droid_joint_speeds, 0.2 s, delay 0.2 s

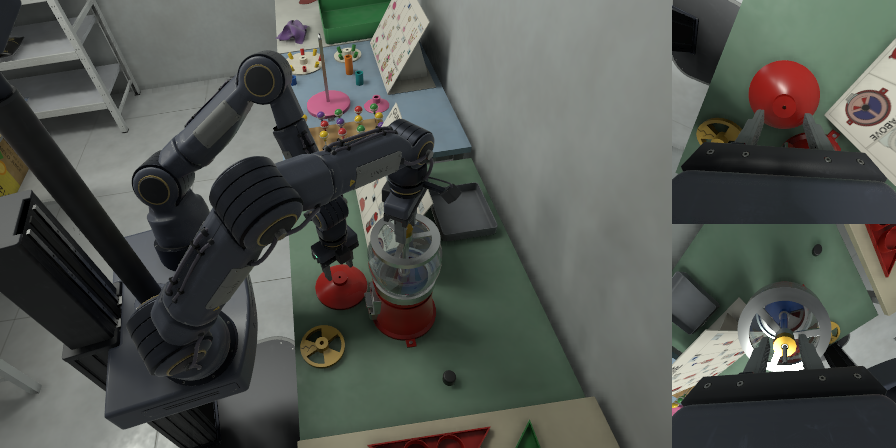R joints -18 40 3 76 -22 72 -107, 531 -85 334, 0 0 -100, -70 -72 0, 41. L joints -17 58 5 108 -51 30 -3, 399 37 92, 0 -1 -100, 94 34 0, 56. Torso joints 579. Base. Camera 299 -638 1050, 11 65 -75, 96 -27 -10

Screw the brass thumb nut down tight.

[0.01, 0.00, 0.01, 0.01, -0.01, 0.00, -0.09, 0.82, 0.00, 0.00, 0.00, 0.00, 0.00, 0.00, 0.00, 0.49, 0.000, 0.000, 0.000, 0.00]
